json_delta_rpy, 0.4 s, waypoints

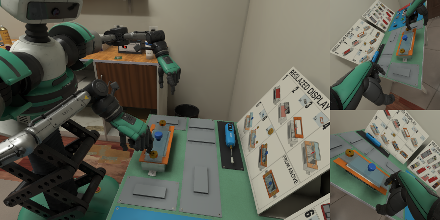R 436 -149 64, 0 0 -100, 100 -1 0, 40, tips 15 8 124, 15 82 125, 7 43 74, -10 40 66, -22 39 60. L 482 186 121, 0 0 -100, -70 71 0, 43, tips 15 -7 125, 15 -86 126, 6 -44 74, -10 -40 66, -21 -39 60. Base. Camera 595 -656 513, -12 85 -51, 99 15 1

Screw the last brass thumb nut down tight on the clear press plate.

{"right": {"position": {"x": 25.5, "y": -1.1, "z": 0.9}, "rotation": {"roll": 0.0, "pitch": -0.1, "yaw": 0.0}, "grip": 0.44, "thumb": {"thumb_x": 0.6, "thumb_y": -0.6, "thumb_z": 0.7}, "index": {"index_x": -0.4, "index_y": 6.0, "index_z": 0.1}, "middle": {"middle_x": 0.0, "middle_y": 0.0, "middle_z": 0.1}, "ring": {"ring_x": -0.1, "ring_y": 0.2, "ring_z": -0.8}, "little": {"little_x": 0.2, "little_y": 0.1, "little_z": 0.0}}, "left": {"position": {"x": 0.0, "y": 0.2, "z": 0.0}, "thumb": {"thumb_x": 0.0, "thumb_y": 0.2, "thumb_z": 0.0}, "index": {"index_x": -0.2, "index_y": 0.2, "index_z": 0.0}, "middle": {"middle_x": 0.0, "middle_y": 0.0, "middle_z": 0.1}, "ring": {"ring_x": 0.0, "ring_y": 0.1, "ring_z": -0.8}, "little": {"little_x": 0.2, "little_y": -0.3, "little_z": -0.4}}, "base": {"forward": -0.1, "left": -0.1, "turn_left": 0.0}}
